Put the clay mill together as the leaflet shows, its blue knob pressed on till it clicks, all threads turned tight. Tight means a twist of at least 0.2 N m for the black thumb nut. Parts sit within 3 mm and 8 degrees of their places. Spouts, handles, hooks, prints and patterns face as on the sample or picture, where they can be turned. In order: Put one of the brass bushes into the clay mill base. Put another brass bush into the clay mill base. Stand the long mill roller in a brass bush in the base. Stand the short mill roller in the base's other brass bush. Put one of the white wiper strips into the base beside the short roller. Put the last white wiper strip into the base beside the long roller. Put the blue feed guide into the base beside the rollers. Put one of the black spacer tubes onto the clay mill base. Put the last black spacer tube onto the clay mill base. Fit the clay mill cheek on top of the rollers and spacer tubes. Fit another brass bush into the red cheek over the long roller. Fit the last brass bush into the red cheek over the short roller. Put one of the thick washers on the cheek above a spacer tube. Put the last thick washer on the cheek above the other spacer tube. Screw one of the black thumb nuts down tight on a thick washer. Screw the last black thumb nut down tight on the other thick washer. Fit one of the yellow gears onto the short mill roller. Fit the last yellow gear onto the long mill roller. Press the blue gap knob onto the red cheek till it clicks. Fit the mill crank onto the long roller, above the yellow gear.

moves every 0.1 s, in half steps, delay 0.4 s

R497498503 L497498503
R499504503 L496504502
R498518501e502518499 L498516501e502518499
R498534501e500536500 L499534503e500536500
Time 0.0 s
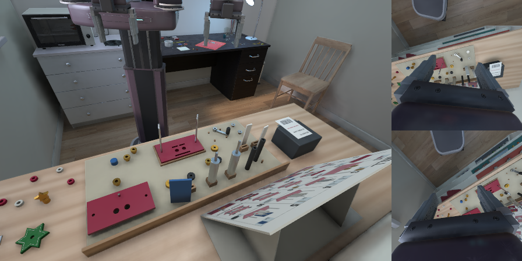C541 R438544408500600500600500502094e406437444 L521546417500600500600500502094e494433450

R496546502e500546500 L497546503e502546499
R496548502e501546497 L496548502e503546497
R497544503e502544499 L496544502e501544497
R499536503e499540503 L499534503e497540503
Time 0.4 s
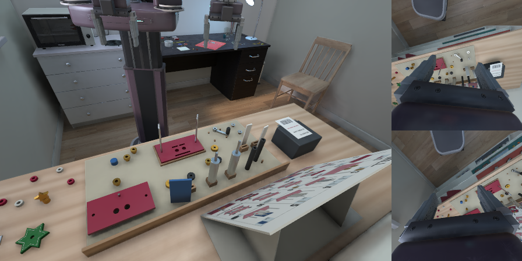C541 R438547408500600500600500502094e406438444 L521549417500600500600500502094e494434450

R499520503e496528506 L499518503e494528507
hold
hold
hold
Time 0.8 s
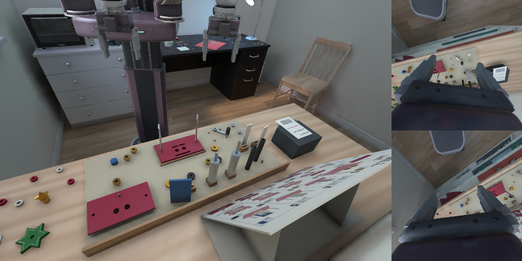C541 R438557408500600500600500502094e406448443 L520559417500600500600500502094e495444449

hold
hold
B503501504
B511504515
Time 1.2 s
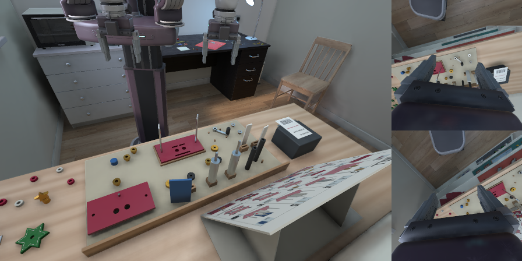C541 R438559408500600500600500502094e406452444 L521561417500600500600500502094e494448451

B521507530
B532511544
B541515557
B547518565
